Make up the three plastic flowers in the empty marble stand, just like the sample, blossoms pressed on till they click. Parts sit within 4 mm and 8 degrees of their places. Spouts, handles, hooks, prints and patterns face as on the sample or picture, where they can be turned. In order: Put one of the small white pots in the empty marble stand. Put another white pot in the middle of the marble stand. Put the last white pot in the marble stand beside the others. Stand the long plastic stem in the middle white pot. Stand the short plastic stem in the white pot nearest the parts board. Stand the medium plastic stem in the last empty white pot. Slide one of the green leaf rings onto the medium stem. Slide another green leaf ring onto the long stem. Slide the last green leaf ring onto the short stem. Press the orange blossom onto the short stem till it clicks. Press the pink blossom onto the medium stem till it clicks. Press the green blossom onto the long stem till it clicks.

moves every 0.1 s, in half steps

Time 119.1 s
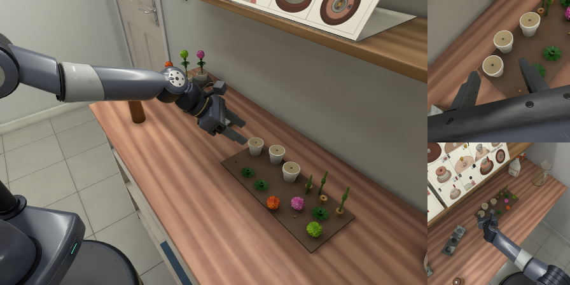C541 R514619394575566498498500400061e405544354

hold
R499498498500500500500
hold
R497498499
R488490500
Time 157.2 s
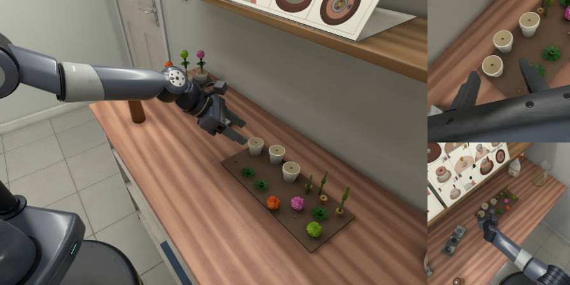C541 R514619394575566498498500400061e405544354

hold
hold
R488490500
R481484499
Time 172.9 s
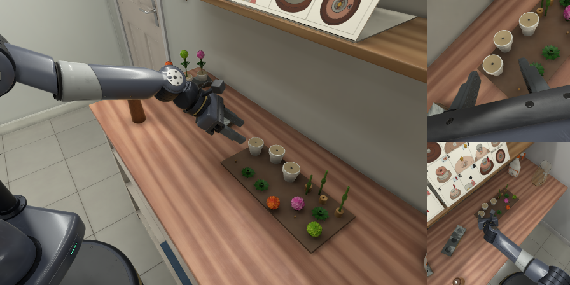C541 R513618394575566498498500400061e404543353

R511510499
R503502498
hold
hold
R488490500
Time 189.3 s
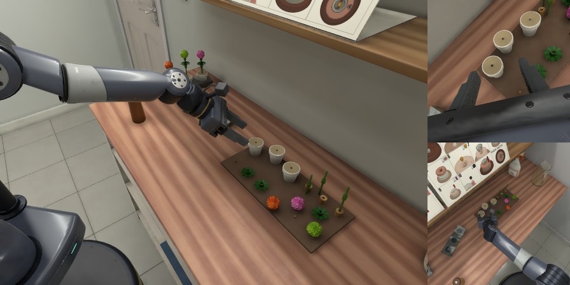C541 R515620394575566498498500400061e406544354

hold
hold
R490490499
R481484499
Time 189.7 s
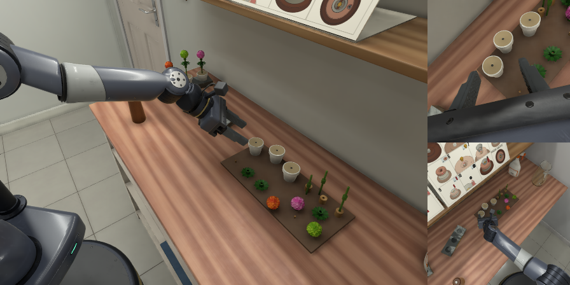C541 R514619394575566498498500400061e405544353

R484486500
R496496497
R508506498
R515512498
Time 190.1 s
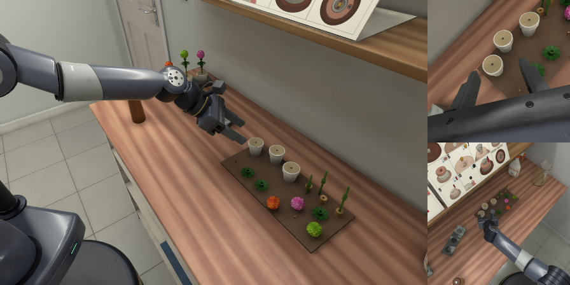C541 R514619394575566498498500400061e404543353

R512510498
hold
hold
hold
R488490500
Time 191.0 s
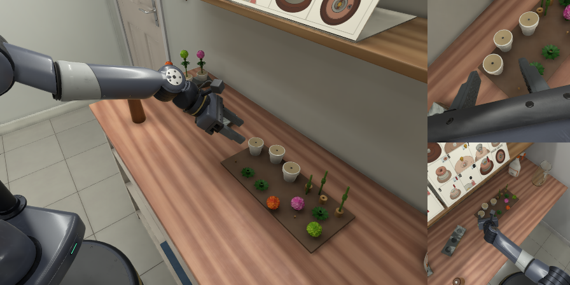C541 R512618394575566498498500400061e403543353

R517512497
R511510499
hold
R499498498
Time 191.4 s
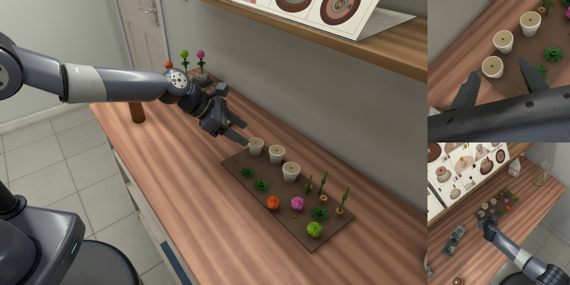C541 R515620394575566498498500400061e406544354

hold
R497496499
R490490499
R484484500
R486486499
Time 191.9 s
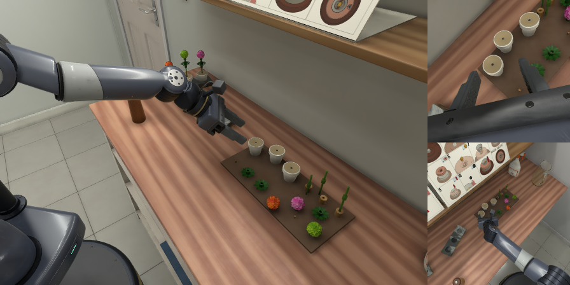C541 R513618394575566498498500400061e404543353

R495496498
R508506498
R517512497
R511510499
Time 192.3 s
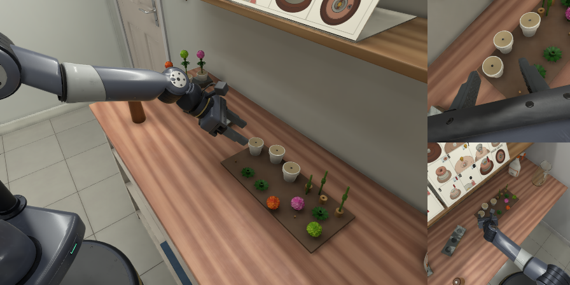C541 R515620394575566498498500400061e405544353

hold
hold
R490490499
R483484498
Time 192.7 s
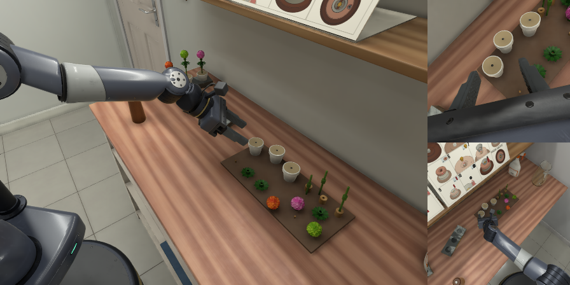C541 R514619394575566498498500400061e405544353

R486486499
hold
R506506499
R515512498
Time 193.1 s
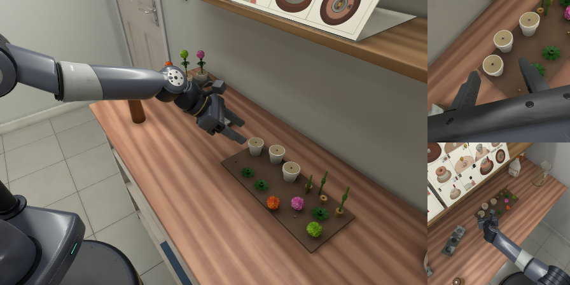C541 R513618394575566498498500400061e404543353

R512510498
R503502498
R499498498499500498500
hold
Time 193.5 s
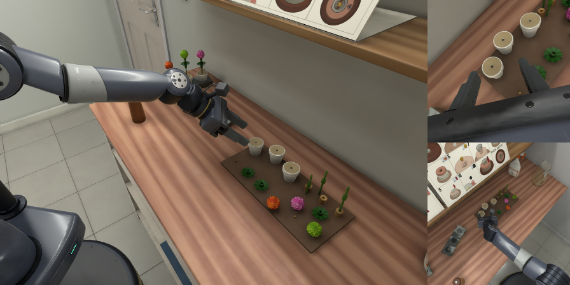C541 R515620394576565498498500400061e406544354

hold
R490490499
R481484499
R484486500
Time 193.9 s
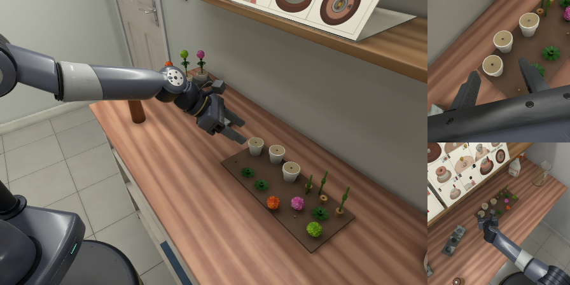C541 R513618394576565498498500400061e404543353

R496496500
R508506498501500502500
R515512498
R512510498
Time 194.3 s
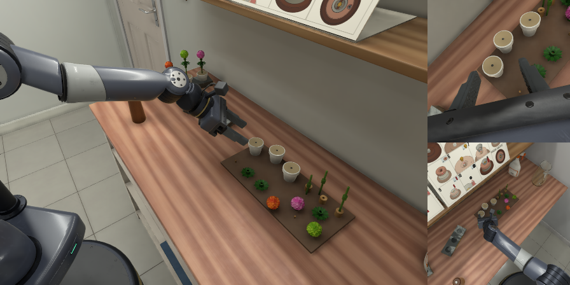C541 R515620394575566498498500400061e405544353

hold
hold
hold
R488490500
R481482499
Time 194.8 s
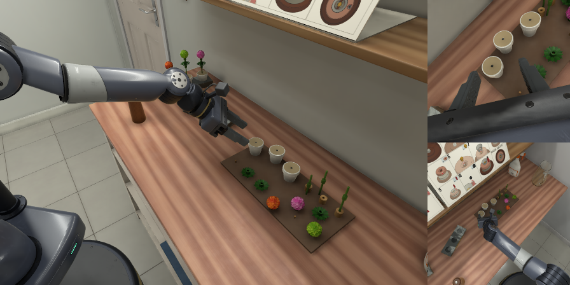C541 R515620394575566498498500400061e405544353

R486486499
hold
R508506498
R515512498
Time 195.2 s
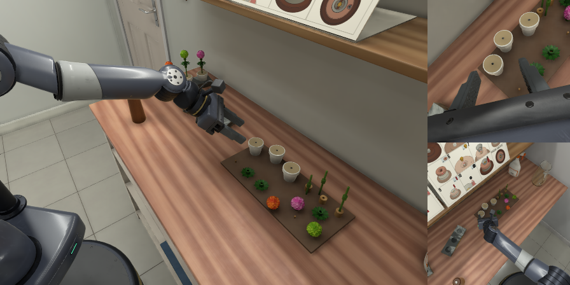C541 R513618394575566498498500400061e404543353

R512510498
R503502498
hold
hold
R488490500
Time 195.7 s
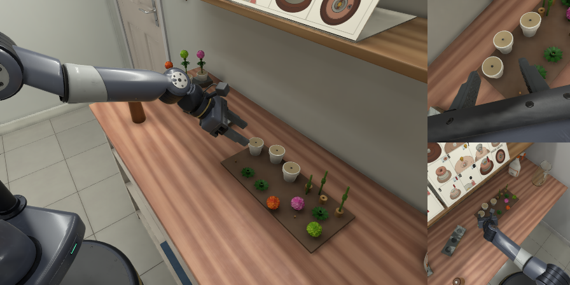C541 R515620394575566498498500400061e406544354

R481484499
R484486500
R495496498
R508506498
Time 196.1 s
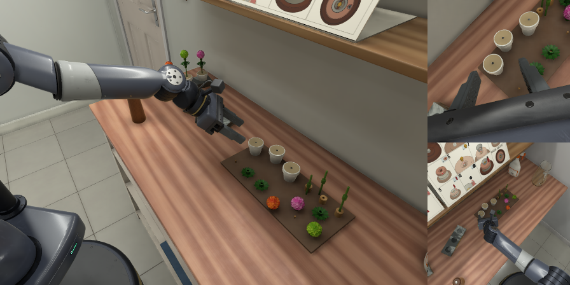C541 R512618394575566498498500400061e403543353

R517512497
R512510498
hold
R499498498
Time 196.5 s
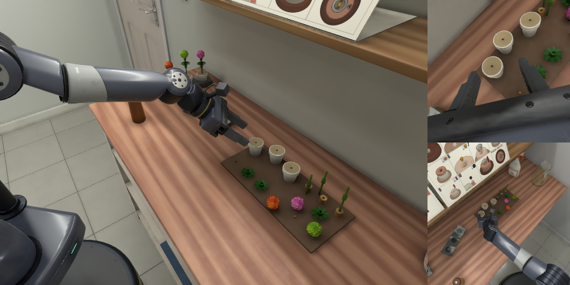C541 R515620394575566498498500400061e406544354

hold
R497498499
R488490500
R481484499
R486486499
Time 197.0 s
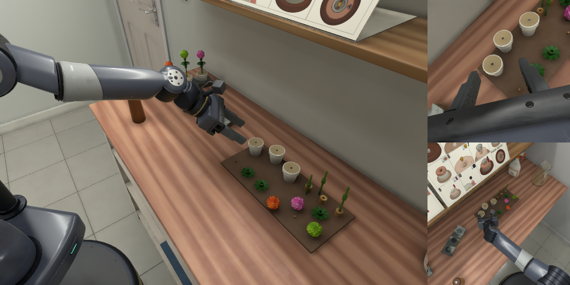C541 R513618394575566498498500400061e404543353

R496496500
R509508500
R515514498
R511510496
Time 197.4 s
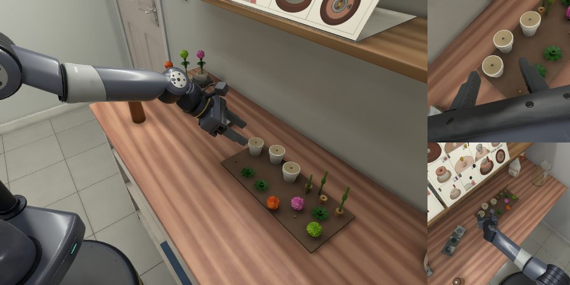C541 R514620394575566498498500400061e405544354

R503500498
hold
hold
R490490499
R481484499
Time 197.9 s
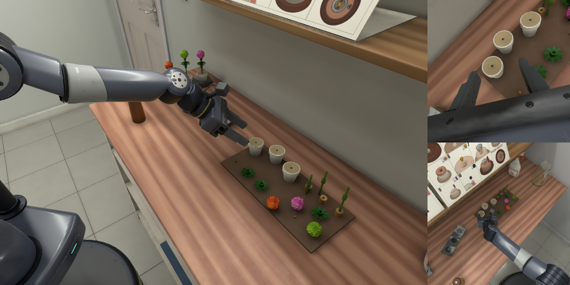C541 R514619394575566498498500400061e405544353

R483486498
R495496498
R508506498
R515512498
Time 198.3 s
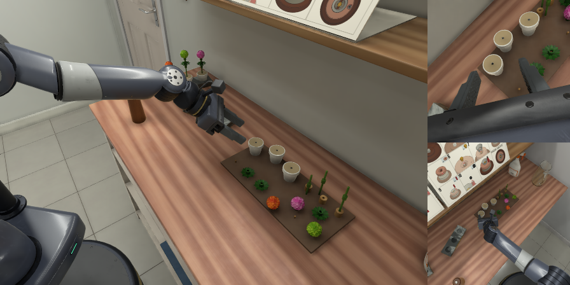C541 R513618394575566498498500400061e404543353

R512510498
R503504498501500497500
R499498498
R497498499500500500500
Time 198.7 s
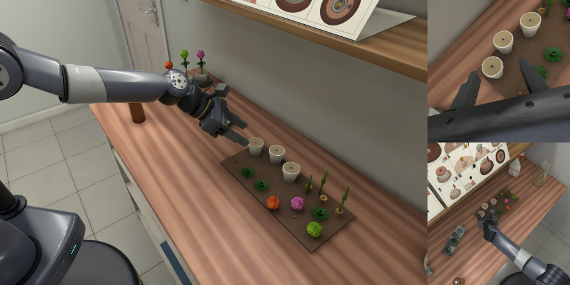C541 R515620394576565498498500400061e406544354

hold
R499498498
R497496499
R490490499
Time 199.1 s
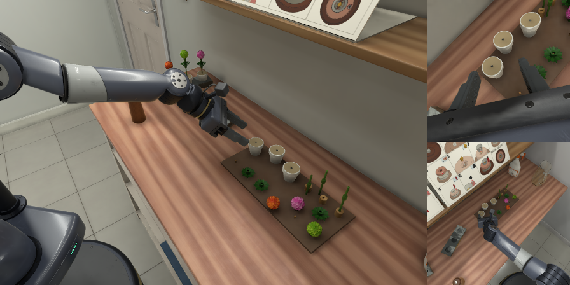C541 R515620394576566498498500400061e406544354

R481484499
R486486499
R496496500
R509506500
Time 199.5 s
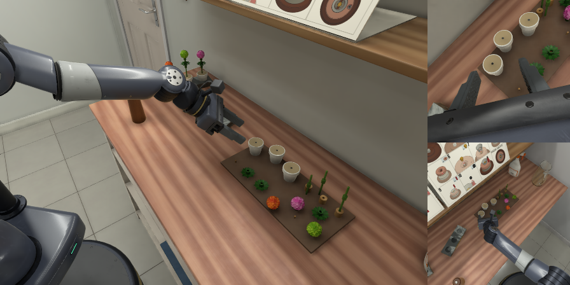C541 R513618394576565498498500400061e403543353

R515512498
R512510498
hold
hold
hold
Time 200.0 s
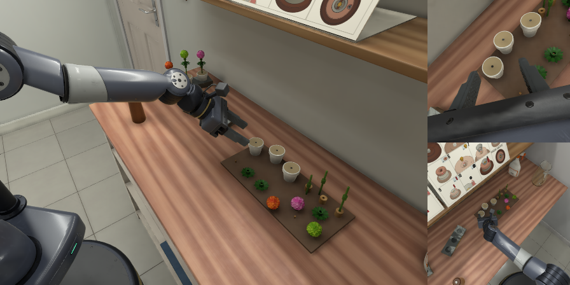C541 R515620394576566498498500400061e406544354

R489490497
R481484499
R484486500
hold
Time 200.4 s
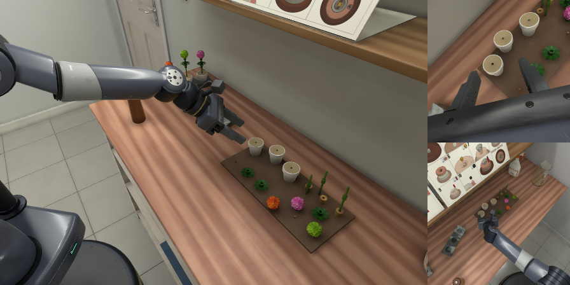C541 R513618394576565498498500400061e403543353

R508506498
R517512497
R512510498
hold
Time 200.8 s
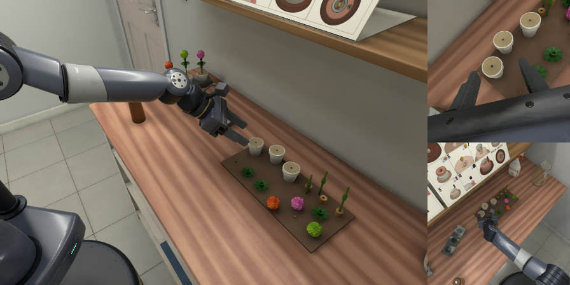C541 R515620394575566498498500400061e406544354

hold
R487490498
R481484499
R484486500
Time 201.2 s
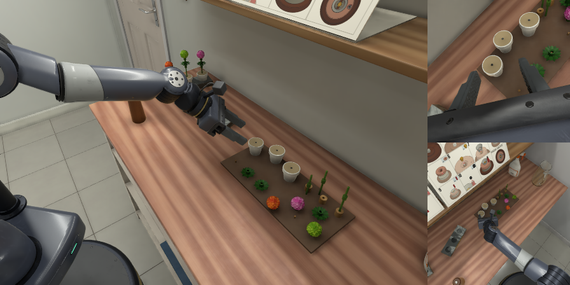C541 R513618394576565498498500400061e404543353

R496496500
R508506498
R515512498
R512510498
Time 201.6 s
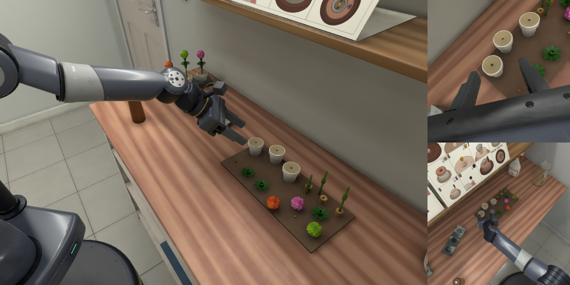C541 R514619394576566498498500400061e405544353

hold
hold
hold
R488490500
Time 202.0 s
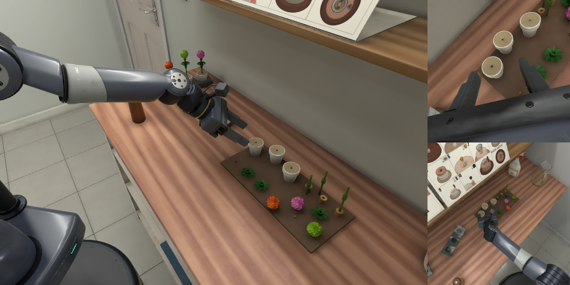C541 R515620394576566498498500400061e406544354

R481482499
R486486499
R496496500501500502500
R508506498
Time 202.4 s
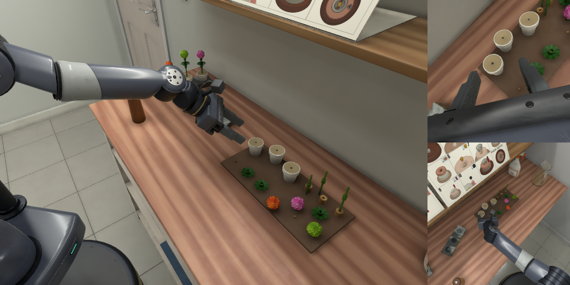C541 R512618394575566498498500400061e403543353

R517512497
R512510498
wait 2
R497498499
R497498499
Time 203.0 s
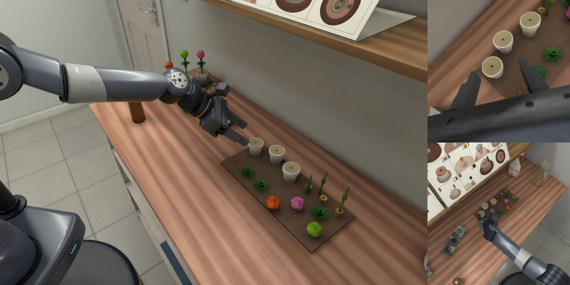C541 R515620394575566499498500400061e406544354

R488490500
R481484499
R486488499
hold
